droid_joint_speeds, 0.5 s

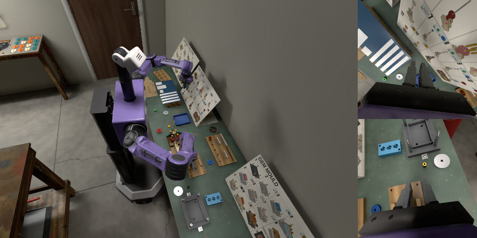R joints 124 49 35 133 -71 -108 17, 369 -320 75, 6 -59 -81, -99 -10 0, 29. L joints 72 70 121 120 -44 -135 -33, 441 302 202, 6 8 -99, 76 -65 0, 13. Torso joints 730. Base. Camera 183 -777 1171, 12 62 -78, 99 -15 4

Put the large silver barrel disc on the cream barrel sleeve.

[0.01, -0.01, 0.00, 0.01, 0.01, 0.00, 0.01, 0.70, 0.00, 0.00, 0.00, 0.00, 0.00, 0.00, -0.01, 0.86, 0.000, 0.000, 0.000, -0.400]
